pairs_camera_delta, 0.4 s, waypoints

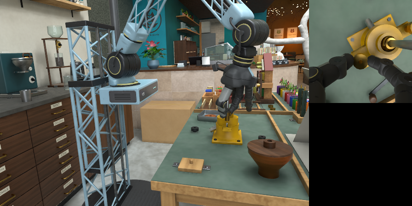R 266 28 836, -11 88 46, 76 -22 61, 21, tips 0 -23 175, 30 96 176, 0 21 177, -30 103 174. Camera 349, -6 -98 -21

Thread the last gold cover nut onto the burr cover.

position x=+0 y=+12 z=+3 rotation rx=+0.0 ry=+0.1 rz=+0.0 grip=-14 thumb thumb_x=+0 thumb_y=+18 thumb_z=-7 index index_x=+0 index_y=+0 index_z=+0 middle middle_x=+0 middle_y=-26 middle_z=-11 ring ring_x=+0 ring_y=+5 ring_z=-4
